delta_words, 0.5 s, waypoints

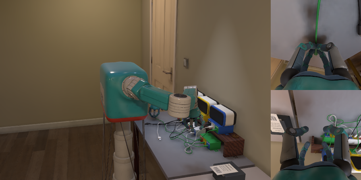R 325 601 1347, 15 99 6, 42 -12 90, 55, tips 0 -34 123, 34 0 123, 0 34 123, -34 0 123. L 145 791 1999, -7 99 9, -10 9 -99, 4, tips 0 6 120, 6 0 121, 0 -11 122, -12 0 122. Base. Camera 816, 0 27 96, 100 1 0

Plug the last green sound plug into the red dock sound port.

R right 0t500499500i500500500m500500500r500500500 L right 30 up 61 near 43 tipnear 2 cw 25 tipright 1 close 4t500479483i470500471m500533471r534500471
